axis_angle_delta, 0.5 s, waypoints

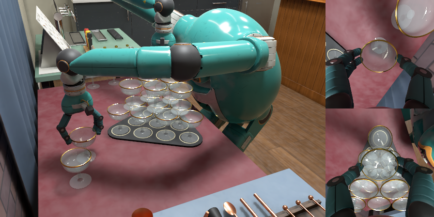R 268 -60 912, 1 0 -100, -78 62 0, 72, tips 0 -47 145, 12 43 147, -12 43 147. L 639 56 812, 0 0 -100, 99 12 0, 75, tips 0 45 145, 12 -47 147, -12 -47 147. Base. Camera 803 760 1290, -48 -73 -49, -84 54 1

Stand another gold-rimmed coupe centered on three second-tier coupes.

right position: 0.5 -1.0 2.6; rotation: 0.97 0.23 0.10 0.1; gripper: 9.3; thumb: 0.0 -1.0 0.0; index: 0.0 1.1 0.0; middle: 0.0 1.1 0.0
left position: 0.0 0.0 0.0; rotation: -0.92 0.37 0.09 1.0; gripper: 5.9; thumb: 0.0 -0.3 0.0; index: 0.0 0.5 0.0; middle: 0.0 0.5 0.0
base: 0.0 0.0 0.0
